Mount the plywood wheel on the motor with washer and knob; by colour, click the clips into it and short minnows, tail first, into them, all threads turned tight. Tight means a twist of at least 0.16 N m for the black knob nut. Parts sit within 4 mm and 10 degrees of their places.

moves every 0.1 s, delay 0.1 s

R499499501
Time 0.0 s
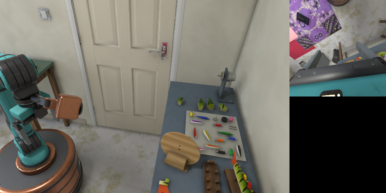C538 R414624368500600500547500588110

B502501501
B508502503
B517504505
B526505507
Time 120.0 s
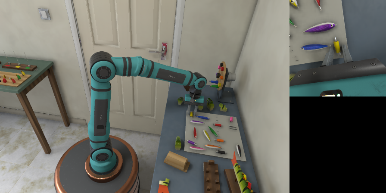C538 R577711483497599486401500517017

hold
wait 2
R499491500
R500482502500498500500
R501469508501491499500
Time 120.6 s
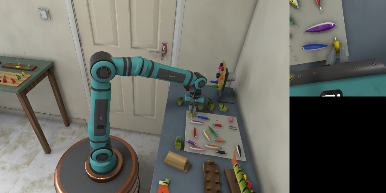C538 R577710483497599486401500517013

R503460517502481499500
R507452530503467498500
R511450542503455497500
R519450551502445497500
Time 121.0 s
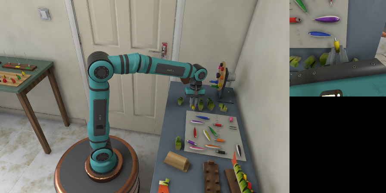C538 R579697490502599488400501492013

R528454556501439497500
R541463557499436498500
R553475555498437499500
R560485548497442499500
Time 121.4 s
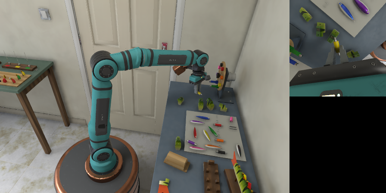C538 R589683508511599493428504431013

R560491540497451499500
R552495527498465499500
R540497515499478499500
R525498506500489499500
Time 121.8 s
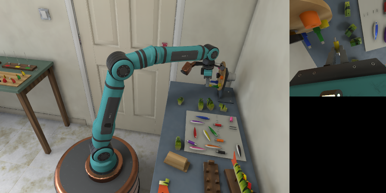C538 R608680521514599497473501404013

R512498501500495499500
hold
hold
hold
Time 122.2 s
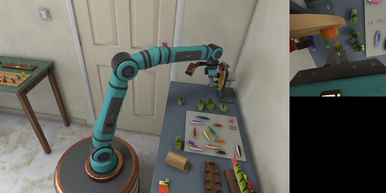C538 R613680522515599498480501402013

hold
R501497499499500500500
R503496498
R505496497499499500500
R505497497
R505498497
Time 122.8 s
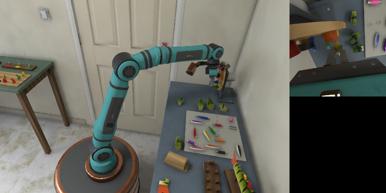C538 R614680521514599497480500402013

R506498498
R506498498
R507498498
R506498498
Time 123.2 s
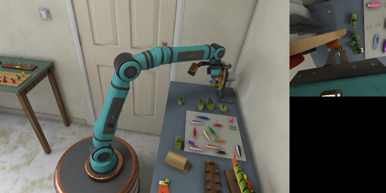C538 R616680521514599497481500402013

R505499498
hold
R501499499
R499499500
R497499500
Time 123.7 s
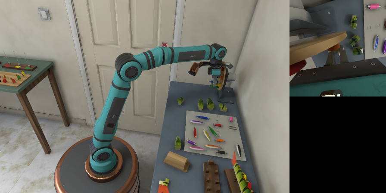C538 R617680520514599497481500402013

R496498500
hold
hold
hold
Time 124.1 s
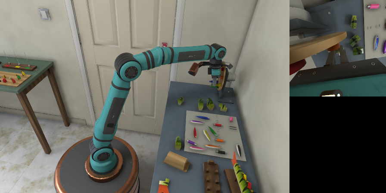C538 R617680521514599497480500402013

R498498499500500500511
R499498499
hold
R499498500
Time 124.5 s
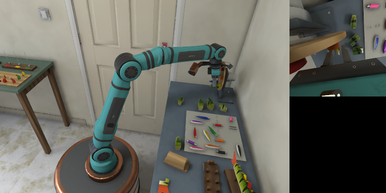C538 R617679521514599497480500402024

R494493500500501500500
R487486497501505500500
R475475480504521500500
R465469461506540500500
R461476444508555502500
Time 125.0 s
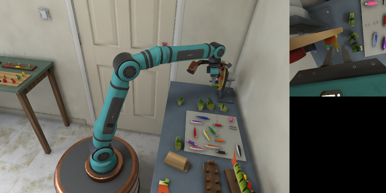C538 R614676519514599497473501404024

R462489437507562504500
R467505437506562506500
R469513440505560508500
R470517442503558508500
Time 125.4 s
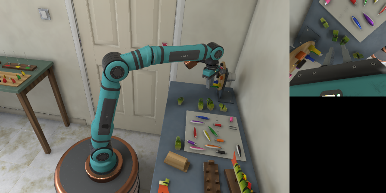C538 R602671500509600498420506440024

R470518443502558508500
R470518444501558508500
R471518443500558508500
R471519443499558508500
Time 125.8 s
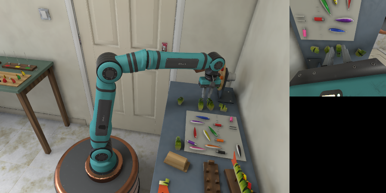C538 R593678482498600499400498503024

R471519444498558509500
R471519444497559509500
R471519444496559510500
R471519444495559510500
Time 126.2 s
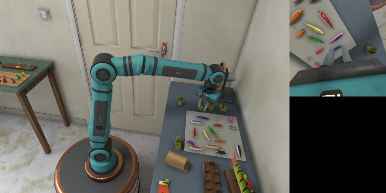C538 R583684463488599502424489564024

R471519444494559511500
R471518444493559512500
R472519445493559512500
R474520448492555512500
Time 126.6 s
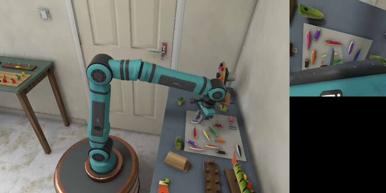C538 R574691445479597508484488598024

R477522454493549511500
R482526465494536509500
R488527477496524506500
R493520489
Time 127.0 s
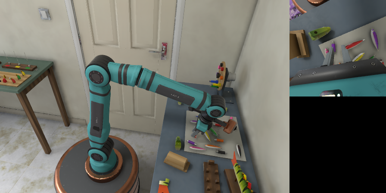C538 R567699429473595516542497591024

R497510496499505502500
hold
R499500500
hold
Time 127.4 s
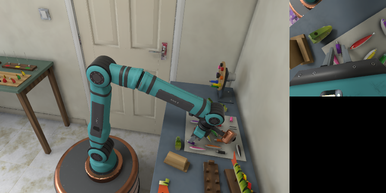C538 R565704426472594517551500586024

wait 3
R499499501
hold
hold
R500506501
R500513501
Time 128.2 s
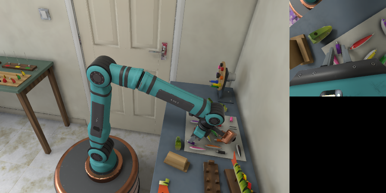C538 R565704426472594517551500586024

R500518501
R499517500
R499511500
R499505500
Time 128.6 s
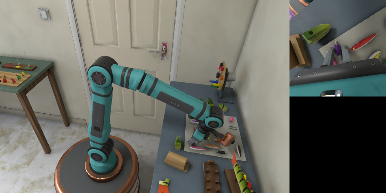C538 R565710426472594517551500586024

hold
hold
hold
R499499500499500499476
hold
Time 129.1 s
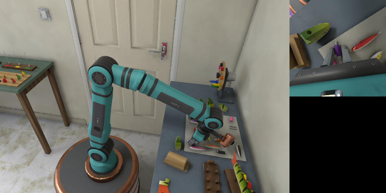C538 R565711426472594517551500586024

hold
R500499501500500500500
hold
hold
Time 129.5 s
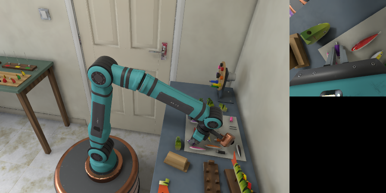C538 R565711426472595516551500586013

R499499500
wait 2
R499491501
R501484503500498499500
R504476512501491497500
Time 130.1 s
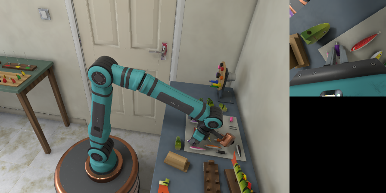C538 R565710427472595516551500586013

R509474524501481495500
R516476542502466493500
R522480557503454491500
R526483568504445489500
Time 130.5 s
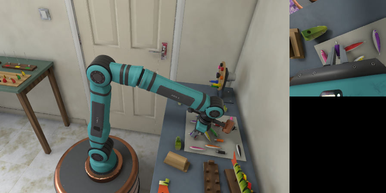C538 R569702435474596511528497596013

R528485573505441489500
R529485576505439490500
R530485577504438490500
R530485577503438491500
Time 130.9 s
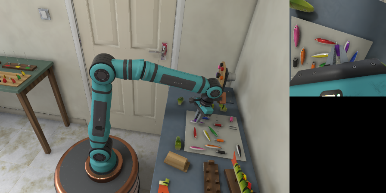C538 R578697459482598500461493592013

R530485577502439492500
R530485577501440493500
R531485577500440493500
R531485577499440493500
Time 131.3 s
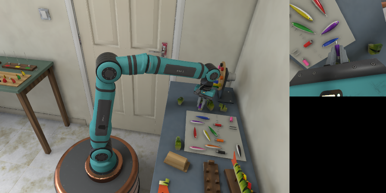C538 R589692484494600493411498545013

R531485577498441493500
R530485576497442494500
R530485576496443494500
R530485576495443494500
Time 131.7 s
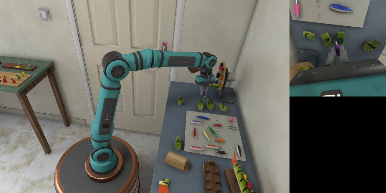C538 R599688509507599490402505479013

R530485577494444493500
R530484577492445493500
R529484575491447492500
R530486568491451492500
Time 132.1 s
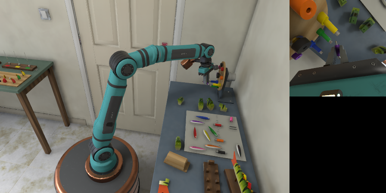C538 R609683535521597491435507424013

R529487558492458493500
R528490541493470495500
R525493524496481497500
R517496510498491498500
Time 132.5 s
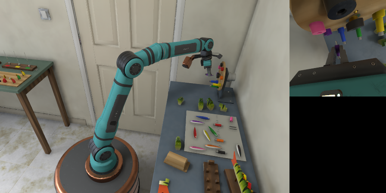C538 R619680553531595494475502403013

R509497503
R502498500500499499500
R499498500
hold
hold
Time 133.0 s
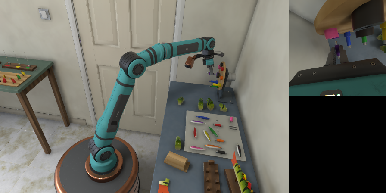C538 R623679555532595495480501402013

hold
hold
R499498498
hold
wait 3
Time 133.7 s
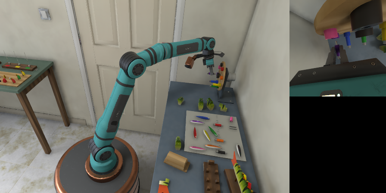C538 R623679555532595495480501402013

R500498499
R502498498500500499500
R504498498
R506498497
R507498497
R507498497
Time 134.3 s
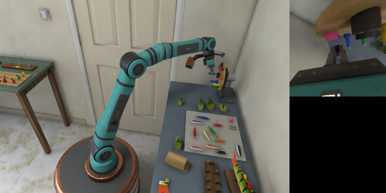C538 R624679554533594495480501402013

R506498498
R506498498
R506498498
R505498498
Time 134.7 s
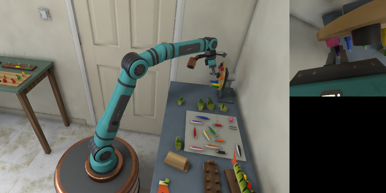C538 R626679554533594495480501402013

R503498498499500500500
R501499498
R498499499
R496499500
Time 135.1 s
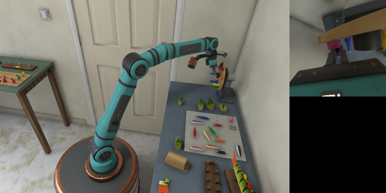C538 R627679554532594494480501402013

R496499500499500500500
hold
hold
R497498499
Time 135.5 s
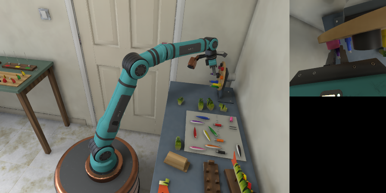C538 R627679553533594493480500402013

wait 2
R498498499500500500511
R499498499
hold
R498497499
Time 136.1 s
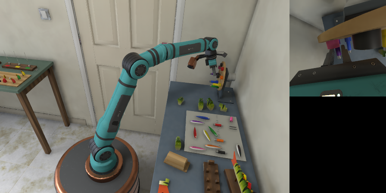C538 R627679554532594493481500402024

R493493500
R486486499501502499500
R474472490503506498500
R464461476506513497500
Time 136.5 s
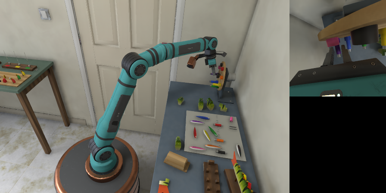C538 R625678554532594493480500402024

R461461456510524497500
R464469438514535498500
R475489426516545499500
R483506421517550501500
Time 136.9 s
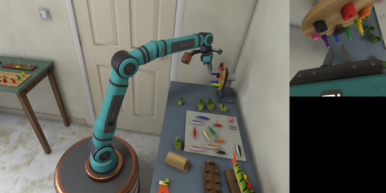C538 R614667542534594495459510410024

R490518420517554502500
R492523419517555502500
R492523419517556501500
R492523419516557501500
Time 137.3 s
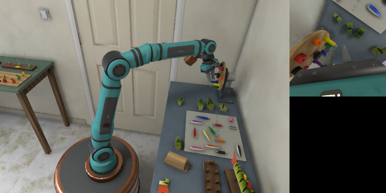C538 R610671516529595494416523452024

R492523419515558501500
R493524419514558501500
R494524419514558500500
R493523419514559499500
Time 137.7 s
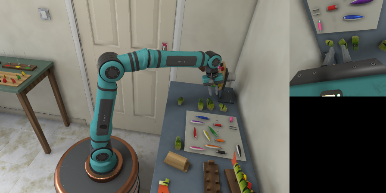C538 R608679489524597494405525518024

R493524419513559499500
R493524419513560499500
R494524419513560499500
R493524420512560500500
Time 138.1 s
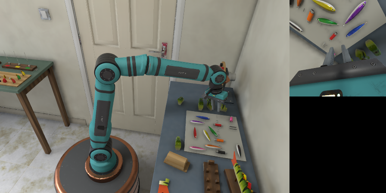C538 R606687463521598495438517577024

R494524425511556500500
R495526433509550500500
R496528450507537499500
R497529467504525499500
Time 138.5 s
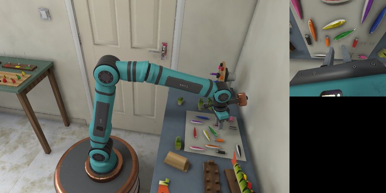C538 R605696438517598497499504600024

R498521483
R499511493500506500500
hold
hold
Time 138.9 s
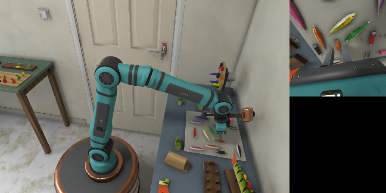C538 R604704429517598497521500598024

hold
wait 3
R500499501
hold
hold
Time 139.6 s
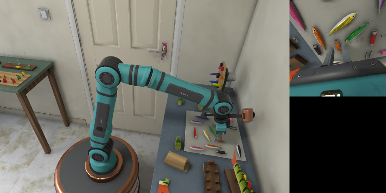C538 R604704429517598496521500598024

hold
R499504500500499500496
R499510500
R499514500
R499514500
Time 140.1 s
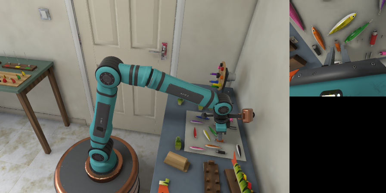C538 R604705430517598496521500598020

R499512500
R499509500
hold
hold
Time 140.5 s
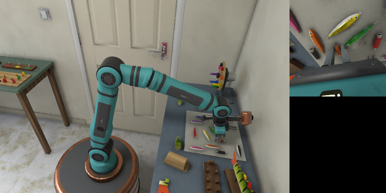C538 R604710430517599496520500598020

hold
hold
R499499500500500500480
hold
hold
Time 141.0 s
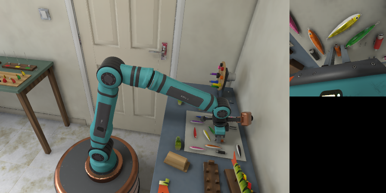C538 R604711430517599496520500598019

hold
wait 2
R499492500
R499485502
R499475510
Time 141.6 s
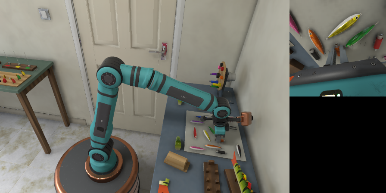C538 R604710430517599496520500598013

R500469522
R501466540500499500500
R501466555
R502467569
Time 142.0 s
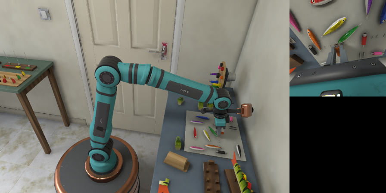C538 R604700438517599496520500598013

R502467575500499501500
R502467579
R502467579
R502467580501499500500
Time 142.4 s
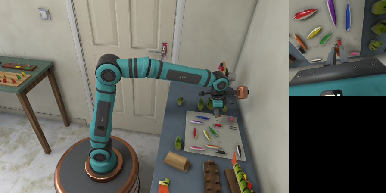C538 R605690462516599496519501598013

R502467580
R502466580
R502466579501500499500
R502466579
